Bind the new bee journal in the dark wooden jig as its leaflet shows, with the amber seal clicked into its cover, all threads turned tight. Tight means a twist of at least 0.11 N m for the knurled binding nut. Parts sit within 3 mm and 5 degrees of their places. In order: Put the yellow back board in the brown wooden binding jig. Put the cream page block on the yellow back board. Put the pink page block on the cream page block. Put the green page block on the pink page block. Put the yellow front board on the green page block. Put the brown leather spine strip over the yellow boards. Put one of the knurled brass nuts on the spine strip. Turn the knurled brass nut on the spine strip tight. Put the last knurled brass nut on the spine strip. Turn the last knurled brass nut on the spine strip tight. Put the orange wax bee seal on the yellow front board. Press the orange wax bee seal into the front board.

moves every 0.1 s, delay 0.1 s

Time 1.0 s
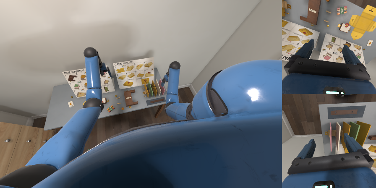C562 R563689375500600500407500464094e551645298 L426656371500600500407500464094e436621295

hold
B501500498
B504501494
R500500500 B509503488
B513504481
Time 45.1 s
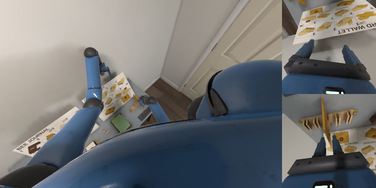C562 R497711344460582541429500429024e553650249 L426656371500600500407500464094e436621295

R500506499
hold
hold
hold
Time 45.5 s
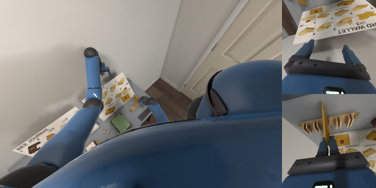C562 R497714344460582541429500429007e553650249 L426656371500600500407500464094e436621295

hold
R500497500
R500484500
R499471499
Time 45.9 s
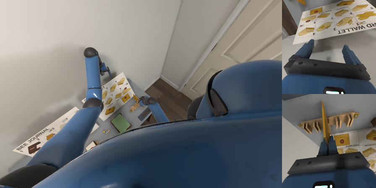C562 R497711344460582541429500429007e553649249 L426656371500600500407500464094e436621295

R495470494497500503500
R490476487494500506500
R483487478489500511500
R476497470484500516500
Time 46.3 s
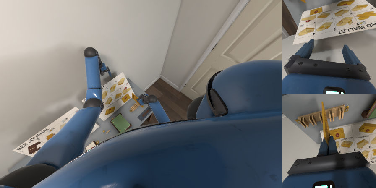C562 R492701339452582533429487430007e554649247 L426656371500600500407500464094e436621295

R472502465482500518500
R471504461480500520500
R470504460480500521500
R470504460480500520500
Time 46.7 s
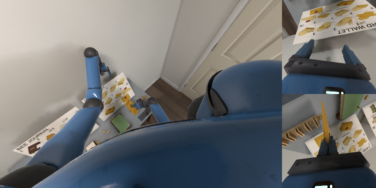C562 R479703322430570511439449440007e556648245 L426656371500600500407500464094e436621295

R471503461480500520500
R471503462480500521500
R474506465480500521500
R477509469480499520500
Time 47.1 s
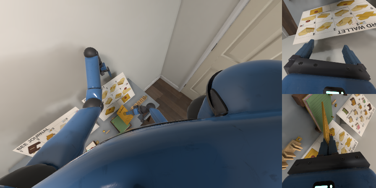C562 R466705306412546493460417460007e557648246 L426656371500600500407500464094e436621295

R481512476481500518500
R486515481483500516500
R491516487486500513500
R495517493490500510500
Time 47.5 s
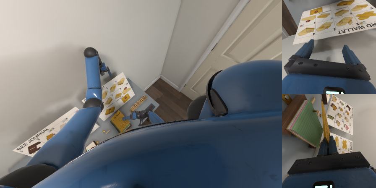C562 R460711297403520484483403484007e553650255 L426656371500600500407500464094e436621295

R497516497494501507500
R499513499496501504500
R500508500
R501504500
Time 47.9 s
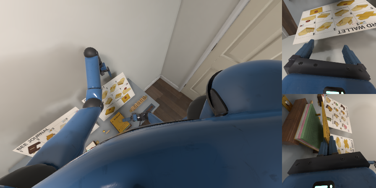C562 R459716296402512484490401490007e549651261 L426656371500600500407500464094e436621295

hold
hold
hold
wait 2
R499501500500499501500
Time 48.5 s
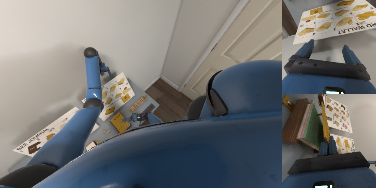C562 R459717297402512484489401490007e549651261 L426656371500600500407500464094e436621295

R499502499
R500503499
R500503500500499500500
R500504500
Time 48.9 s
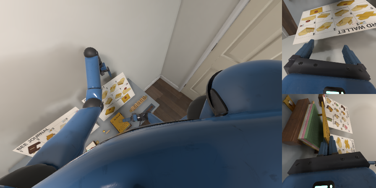C562 R459718296402511483490401490007e547651263 L426656371500600500407500464094e436621295

R500505500501500499500
R500505499
hold
hold
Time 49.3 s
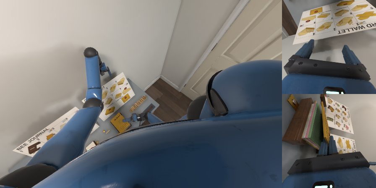C562 R459720296402512483489401489007e546651264 L426656371500600500407500464094e436621295

R500500500
hold
hold
R500500500500500500510
R500500500500500500508
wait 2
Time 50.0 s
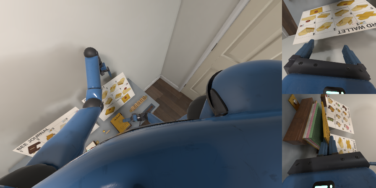C562 R459720296402513483489401489012e546651265 L426656371500600500407500464094e436621295

R501499500
R508499504
R515500508
R518500509
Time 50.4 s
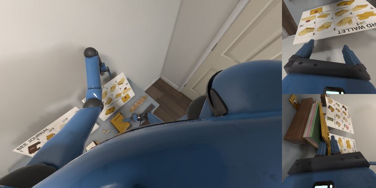C562 R461720298402512483489401489015e546651264 L426656371500600500407500464094e436621295

R518498509
R519494510503497499500
R520491510506494498521
R522490509511488496500
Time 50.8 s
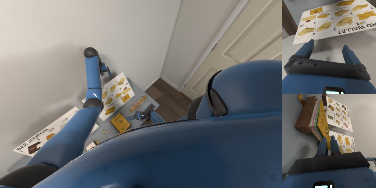C562 R470718302403514480489402486015e547651263 L426656371500600500407500464094e436621295

R523491508518481494500
R526497509525474492500
R530504510530469490500
R532508512532466488500
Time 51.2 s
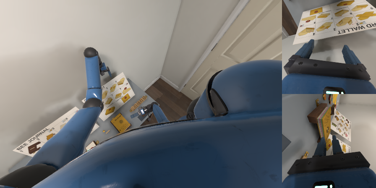C562 R481716306415533458488412453036e545651267 L426656371500600500407500464094e436621295

R533509513534465488500
R534509515534464488500
R535508516534464488500
R534507518534464488500
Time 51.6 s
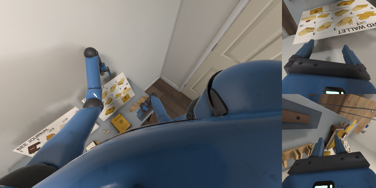C562 R496720312451571449511447416036e545651268 L426656371500600500407500464094e436621295

R533508519534464488500
R531507520532466489500
R528506519529469490500
R522506516524475491500
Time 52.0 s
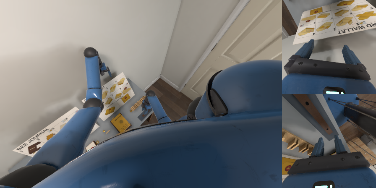C562 R511724320486596475550485415036e548651260 L426656371500600500407500464094e436621295

R517507512519481493500
R511508508513486496500
R506508505508491498500
R502505503504496499500
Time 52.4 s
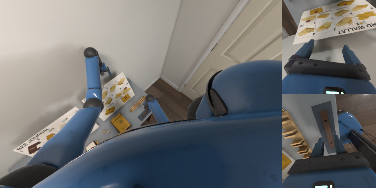C562 R517726324498600496569498428036e550651255 L426656371500600500407500464094e436621295

R500502501502499499500
R500501500
hold
hold
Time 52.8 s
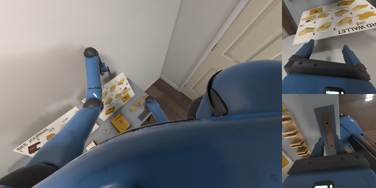C562 R518728325500600500572500430036e551651254 L426656371500600500407500464094e436621295

hold
hold
R499509498
R498519497500501500500
R499520498
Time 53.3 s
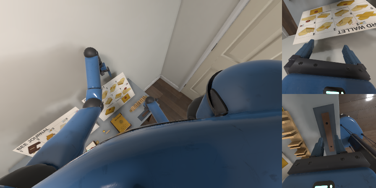C562 R518731324500600500572500430036e551651255 L426656371500600500407500464094e436621295

R500516499
R500510499
R500504499
hold
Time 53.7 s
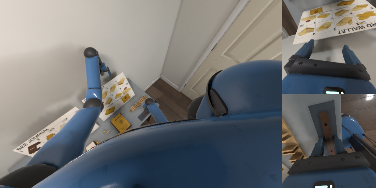C562 R518737324500600500571500430036e550651256 L426656371500600500407500464094e436621295

hold
R500501500500500500464
hold
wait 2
R500501500
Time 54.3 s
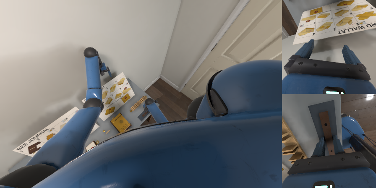C562 R518737324500600500571500430022e550651257 L426656371500600500407500464094e436621295

hold
R500499499
R500491499
R500481500
R500476500
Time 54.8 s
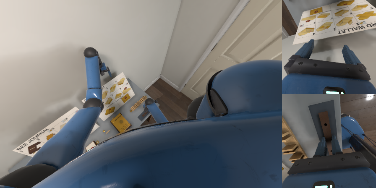C562 R518734324500600500571500430020e551651255 L426656371500600500407500464094e436621295

R500477500
R500487500
R500496500
hold
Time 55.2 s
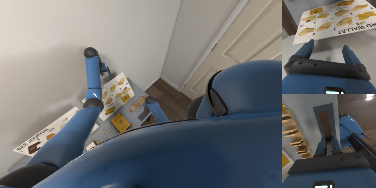C562 R518727324500600500571500430020e551650254 L426656371500600500407500464094e436621295

hold
hold
B498503500
B494509500
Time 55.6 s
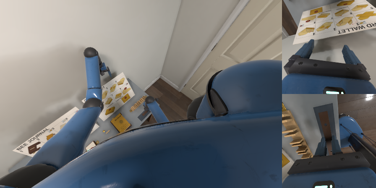C562 R517727324500600500571500430020e551650253 L426656371500600500407500464094e436621294

B489516500
B484522500
B480527500
B477532500
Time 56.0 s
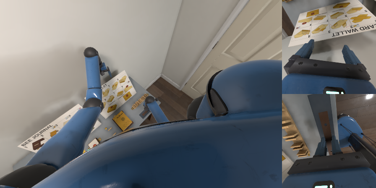C563 R517727324500600500571500430020e551650253 L426656370500600500407500464094e436621294

B475535500
B473538500
B472540500
B471541500
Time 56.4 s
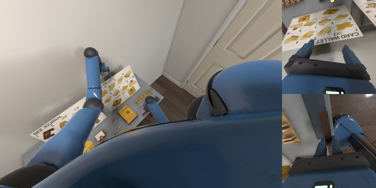C562 R517727324500600500571500430020e553650256 L426656371500600500407500464094e437621297

B470541500
B471540500
B473538500
B476534501
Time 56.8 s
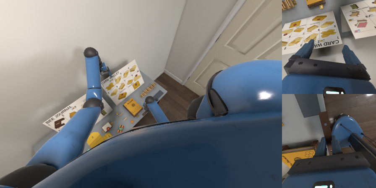C562 R518727325500600500571500430020e552650254 L426656371500600500407500464094e436621296

B478530501
B482525500
B486520500
B490514500
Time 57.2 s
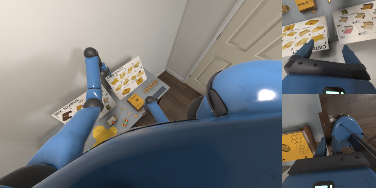C562 R518727324500600500571500430020e552650254 L426656371500600500407500464094e436621296

B494508500
hold
hold
hold
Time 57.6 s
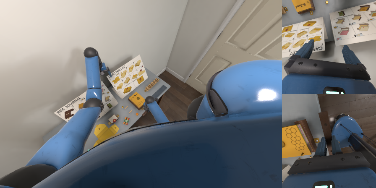C562 R518727324500600500571500430020e552650254 L426656371500600500407500464094e436621295

hold
hold
hold
hold
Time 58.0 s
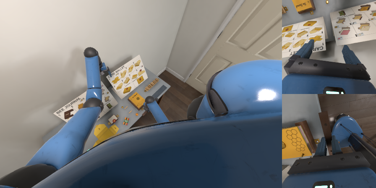C562 R517727324500600500571500430020e551650253 L426656371500600500407500464094e436621295

hold
hold
R497497502500505500500
R492493503500511500500
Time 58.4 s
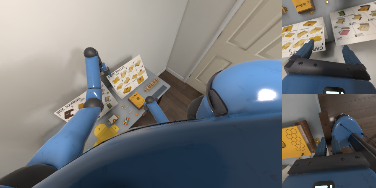C562 R517726324500600500569500427020e551650254 L426656371500600500407500464094e436621295

R484488506500520500500
R477484509500530500500
R471481513500538500500
R467482517500544500500
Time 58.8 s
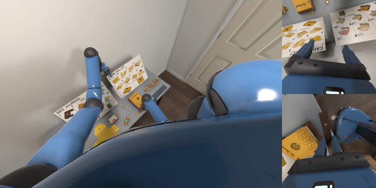C562 R508720329500600501532501405020e549651261 L426656371500600500407500464094e436621295

R466486520499547501500
R466491522499546501500
R468496522500543500500
R471500520500538500500
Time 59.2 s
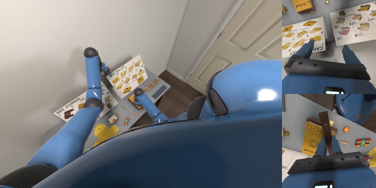C562 R493716338500600500464500407020e540651273 L426656371500600500407500464094e436621295

R477503517500531501500
R482505514501524501500
R488507509501516500500
R494507505500510500500
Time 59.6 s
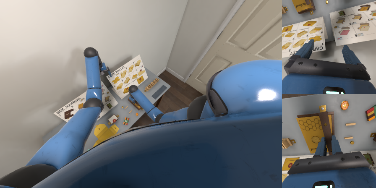C562 R485718344500600500432500426020e533649281 L426656371500600500407500464094e436621295

R497505502
hold
R500500500
hold
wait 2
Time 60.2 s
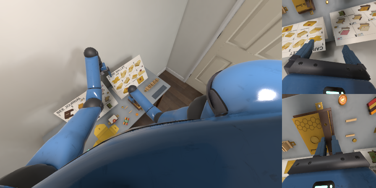C562 R484720345500600500429500429020e533649282 L426656371500600500407500464094e436621295

hold
R500501500
hold
R499502499500501500500
R499503499
R500503500
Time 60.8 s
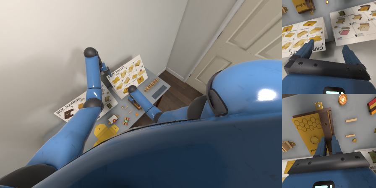C562 R483721345500600500429500430020e532649283 L426656371500600500407500464094e436621295

R500504500
R500505500
R500505500
R500505500
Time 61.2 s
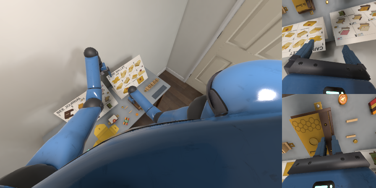C562 R484723345500600500429500430020e532649283 L426656371500600500407500464094e436621295

R500504500
R500502500
hold
hold
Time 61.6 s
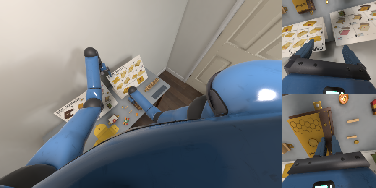C562 R483724345500600500429500430020e532649283 L426656371500600500407500464094e436621295

hold
hold
R500500500500500499513
hold
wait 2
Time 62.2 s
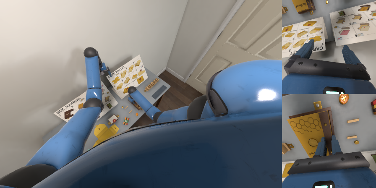C562 R484724345501600500429501430020e532649283 L426656371500600500407500464094e436621295

hold
hold
R499493499
R496482498500499500500
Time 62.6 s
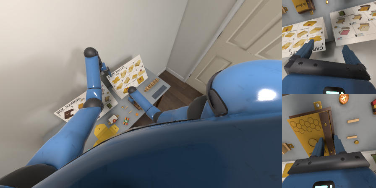C562 R483723345501600500429501430033e532649283 L426656371500600500407500464094e436621295

R488477496500497500500
R476479492500495500500
R465487490500493500497
R458497488500491500500
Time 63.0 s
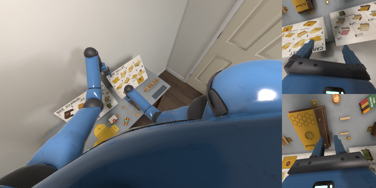C562 R475715343501600500433501426033e530648283 L426656371500600500407500464094e436621295

R458505487499490500500
R462511488499491501500
R469516491500492501500
R477519493500493501500
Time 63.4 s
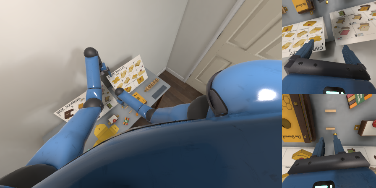C562 R457719337501600500445500416030e518644288 L426656371500600500407500464094e436621295

R485519495500495501500
R492517497
R496512499500499501500
R498506500
